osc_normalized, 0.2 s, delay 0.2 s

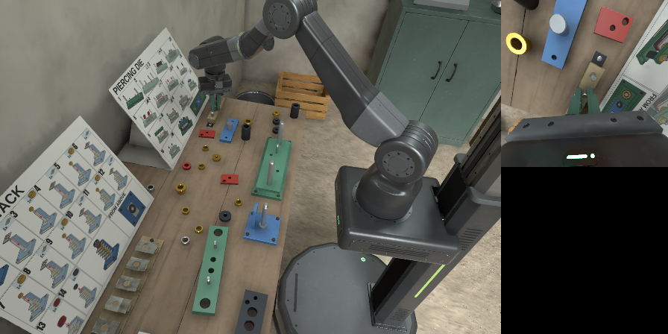R 613 -372 35, 0 0 -100, 90 44 0, 9. Base. Camera 381 665 775, 6 -71 -70, -99 -14 6

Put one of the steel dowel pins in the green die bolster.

[0.000, -0.003, 0.030, 0.000, 0.000, 0.000, 1.00, 0.000, 0.000, 0.000]
